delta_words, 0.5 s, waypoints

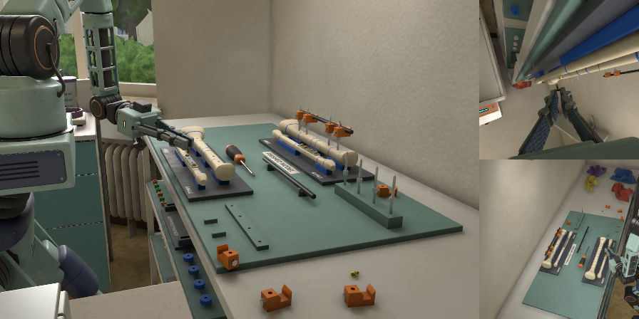R -133 259 989, 79 21 -57, 59 0 81, 8. Base. Camera 357, 0 29 96, 100 0 0

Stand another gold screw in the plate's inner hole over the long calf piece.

R right 1 down 5 tipaway 0 close 2 B500500500
